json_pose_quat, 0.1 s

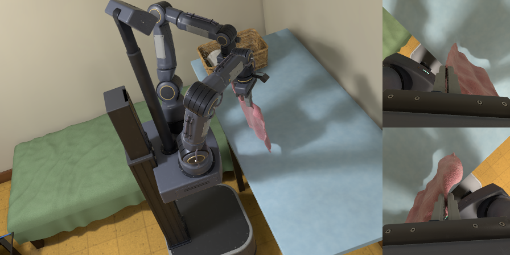R 339 -104 1093, 0 -2 -100, -67 -74 2, 5. L 338 80 1092, -1 2 -100, 66 -75 -2, 3. Base. Camera 13 -1311 2201, 4 73 -68, 94 -26 -22
{"right": {"position": [0.339, -0.104, 1.093], "rotation": [0.010, 0.933, -0.360, 0.004], "gripper": 0.005}, "left": {"position": [0.338, 0.080, 1.092], "rotation": [0.011, -0.935, -0.355, -0.001], "gripper": 0.003}, "base": [0.000, 0.000, 0.000]}

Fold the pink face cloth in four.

{"right": {"position": [0.336, -0.105, 1.075], "rotation": [0.005, 0.933, -0.360, 0.003]}, "left": {"position": [0.336, 0.081, 1.074], "rotation": [0.005, -0.935, -0.355, -0.001], "gripper": 0.004}}
